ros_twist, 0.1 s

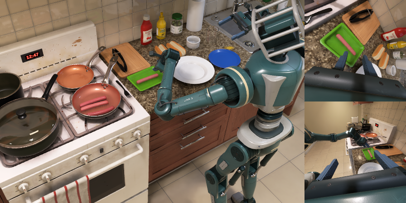R 395 -56 1263, 14 94 -31, 98 -9 16, 110. L 558 270 1059, 66 -2 -75, 44 -80 41, 44. Camera -716 1143 2272, 60 -40 -69, -54 -84 2

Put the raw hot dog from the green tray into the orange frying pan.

right_twist: {linear: {x: 0.000, y: 0.000, z: 0.000}, angular: {x: 0.00, y: 0.00, z: 0.00}}
right_gripper: {position: 0.110}
left_twist: {linear: {x: 0.046, y: -0.001, z: -0.056}, angular: {x: 0.06, y: 0.11, z: 0.77}}
left_gripper: {position: 0.044}
